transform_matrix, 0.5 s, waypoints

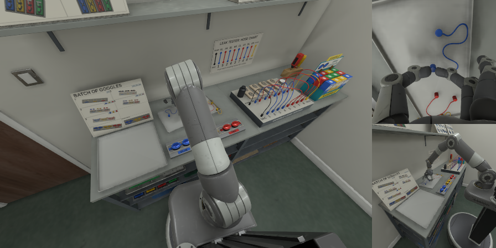R 706 22 863, 7 0 -100, 100 1 7, 7, tips 0 -18 159, 30 107 170, 0 12 161, -30 107 171. Base. Camera 14 139 1593, 61 -15 -78, -24 -97 0
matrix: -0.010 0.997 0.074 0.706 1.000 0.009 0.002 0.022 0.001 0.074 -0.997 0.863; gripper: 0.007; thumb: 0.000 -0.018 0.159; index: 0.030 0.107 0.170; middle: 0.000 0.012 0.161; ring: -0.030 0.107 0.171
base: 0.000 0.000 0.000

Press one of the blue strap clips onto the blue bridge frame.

matrix: -0.010 0.997 0.073 0.706 1.000 0.010 0.001 0.022 0.001 0.073 -0.997 0.871; gripper: 0.000; thumb: 0.000 -0.012 0.156; index: 0.030 0.094 0.176; middle: 0.000 0.004 0.156; ring: -0.030 0.108 0.170
